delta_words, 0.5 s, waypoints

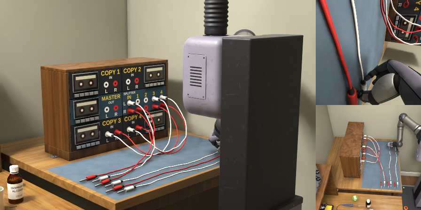R 251 523 1800, 50 73 46, -68 0 74, 14, tips 12 21 105, 13 58 105, 6 37 62, -8 34 55. Base. Camera 1334, 0 19 98, 100 0 0

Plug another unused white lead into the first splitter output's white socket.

R up 28 tipaway 0 open 1t500500500i500500501m500500500r500500499 B500500500
